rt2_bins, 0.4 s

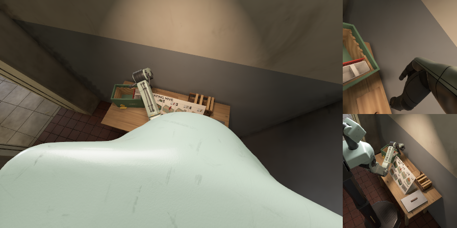R 619 325 246, 19 -20 -96, 86 50 6, 38, tips 20 16 149, 20 94 150, 8 53 90, -14 48 80. Base. Camera 87 15 966, 39 10 -91, 25 -97 0

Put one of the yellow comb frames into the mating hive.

0 137 54 131 123 128 168 208 128 133 128 128 123 128 128 128 128 128 128 128 128 128 128
